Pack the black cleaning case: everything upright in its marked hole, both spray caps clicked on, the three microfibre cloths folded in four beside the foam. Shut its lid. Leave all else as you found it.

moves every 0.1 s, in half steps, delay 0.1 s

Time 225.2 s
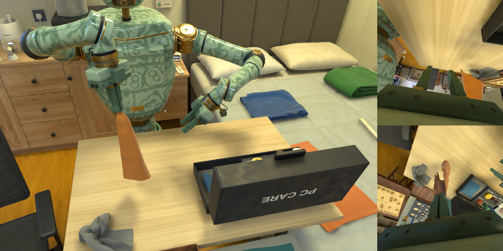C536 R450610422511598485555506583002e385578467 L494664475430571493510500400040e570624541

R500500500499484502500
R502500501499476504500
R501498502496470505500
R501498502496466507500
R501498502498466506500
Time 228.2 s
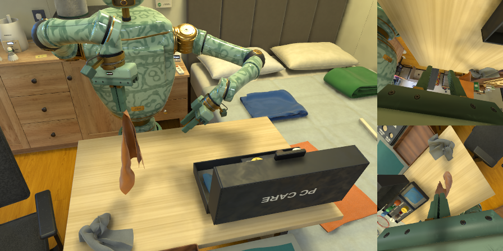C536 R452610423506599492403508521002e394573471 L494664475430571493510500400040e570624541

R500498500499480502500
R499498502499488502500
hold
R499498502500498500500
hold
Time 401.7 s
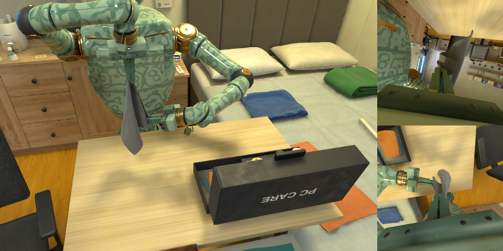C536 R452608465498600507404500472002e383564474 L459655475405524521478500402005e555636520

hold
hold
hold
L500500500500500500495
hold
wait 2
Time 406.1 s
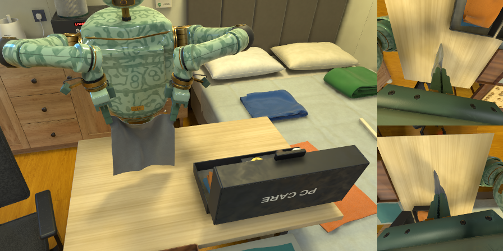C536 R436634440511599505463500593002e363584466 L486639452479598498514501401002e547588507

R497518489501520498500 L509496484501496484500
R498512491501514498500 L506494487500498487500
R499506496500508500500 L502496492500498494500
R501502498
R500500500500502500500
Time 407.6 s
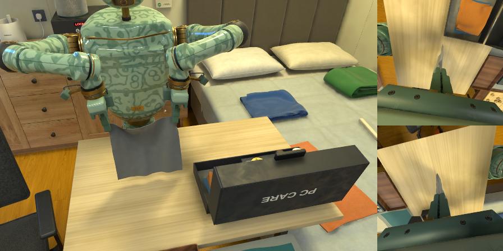C536 R435638437512599503477500597002e363587465 L488638448490599499517500401002e541583504

hold
hold
hold
hold
hold
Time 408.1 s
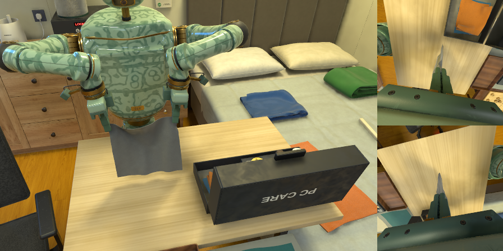C536 R435638437512599503477500597002e363587465 L488638448490599499517500401002e541583504

R500502500 L501502498
R499506496 L501508496500498500500
R500514492500502500500 L504514493
R500522492 L505520491500498500500
R499526498500502500500 L502526499
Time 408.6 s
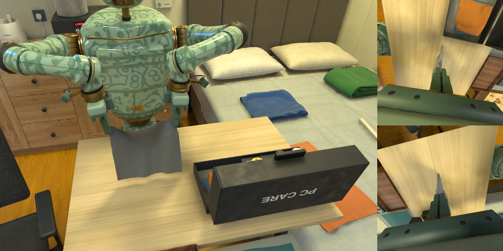C536 R435641436512599503477500597002e363588465 L489640447490599499517500402002e541584504

R496528507 L500530508498498499500
R494530519500502500500 L498530520
R494530527 L496528528
R493528529 L495528530
R493528531 L495528532
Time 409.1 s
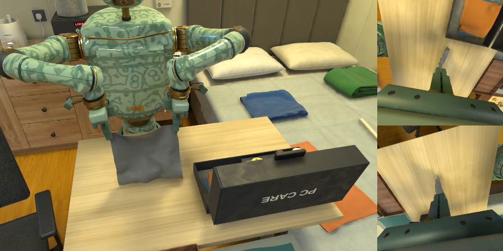C536 R434649440512599503478500598002e360593464 L488649451490599498518499402002e544588504

R494528534 L494528534
R494526534 L494526534
R494524534 L494524534
R492524533 L494524534502500501500
R494524534 L494526534
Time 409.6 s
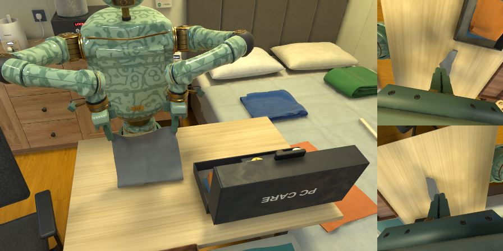C536 R432656449512599503478500598002e356597465 L486656460490599498518500402002e548592506

R493526536 L494526534
R494526534 L494524534e508504507
R494526534e487522502 L493524536
R493524536 L493524536
R492524533 L493526536
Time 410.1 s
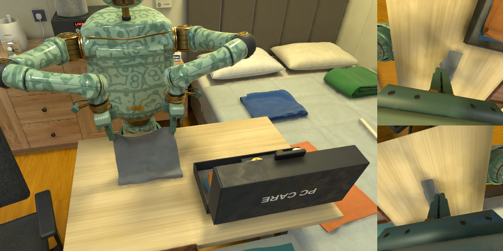C536 R430664458512599503478500598002e352602465 L485664469490599498518500402002e550595508

R494524534 L494524534
R493524536 L493522536
R493522538 L493522536
R493522538 L493522536
R493522536 L493522538
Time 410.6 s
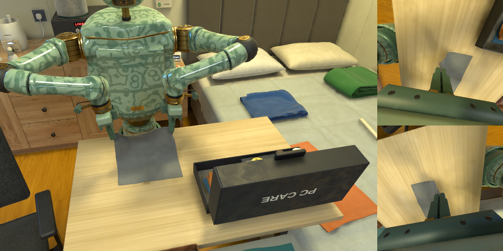C536 R428670468512599503478499598002e350606466 L483670479490599498518500402002e552599509

R493522536 L493522538
R493522536 L493522536
R493522538 L493522536
R493522538 L493522538
R493522536 L493522536
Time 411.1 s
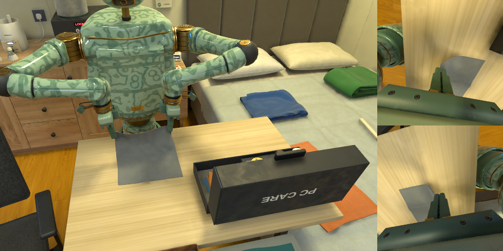C536 R426677477512599503478499598002e349610467 L481677489490599498518500402002e553603510

R495520532 L495520532
R496516528 L494516527
R496512520 L496512522
R497506511 L498506514
R498502506
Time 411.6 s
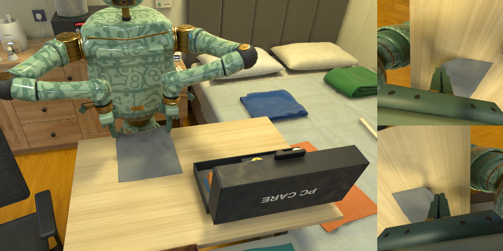C536 R425681485512599503478499598002e349614467 L479681496490599498518500402002e553606510

L499500502
hold
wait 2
R501498496 L501498496
R502498492 L503498490
R505496485 L505496483
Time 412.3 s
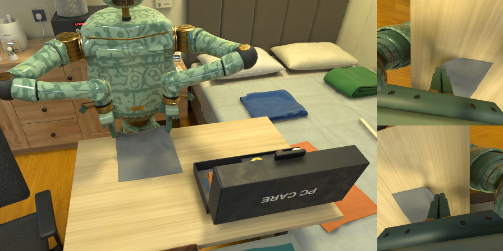C536 R424682485512599504478499598002e349614467 L479681496490599499518500402002e553607510

R507494477 L508494475502498501500
R509492469502500501500 L509492469
R510492466 L510492467502500501500
R510494466502502501500 L510496466502500501500
R510498467504502501500 L510498466504500501500
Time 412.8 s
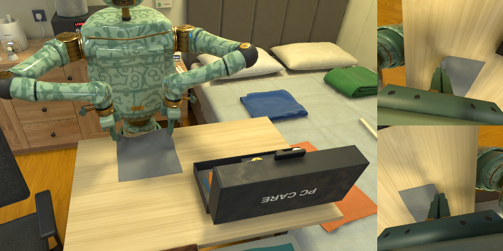C536 R427680478512599505478498598002e350613466 L481680489489599500519502402002e554605510

R510504467504500501500 L509502465504500501500
R508510467504500501500 L509508465504500499500
R507512469504500501500 L510514467
R507514469504500499500 L510514467504500501500
R510516467504500499500 L508514467504500501500
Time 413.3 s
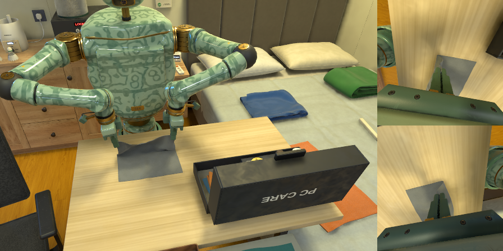C536 R429682468510599509479494597002e353613465 L484682479489599504518506402002e552606508

R510516467504500501500 L508516467504498501500
R507516469504500501500 L509518469504498501500
R506518473504500501500 L509518471504500501500
R506520473504500501500 L507520471504500501500
R506522473504500501500 L507522471504500499500
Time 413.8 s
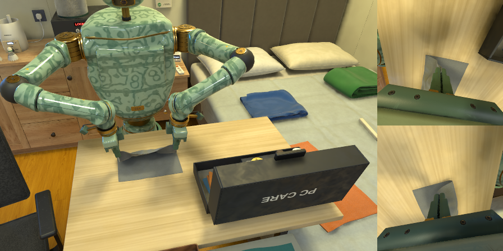C536 R432687460510599513478489597002e357616464 L487687470488599508518511402002e549609506

R508524473504500499500 L506522473504500499500
R506524473 L506522473504500501500
R506524475504502501500 L506524473504500501500
R506524475504502501500 L506524473
R505522476502500501500 L505522476502500501500
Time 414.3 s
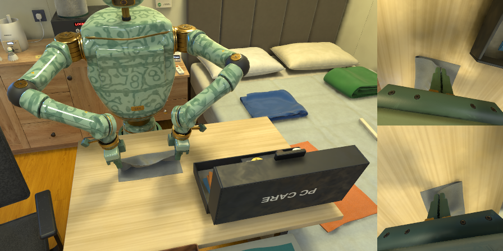C536 R434694452509598517479485597002e363620463 L489693462487598513518515403002e545613502

R503518482502500501500 L504520480502500501500
R503512489 L504512487
R502506492 L502506492
R499502496500500500500 L501502498502500501500
L500500500
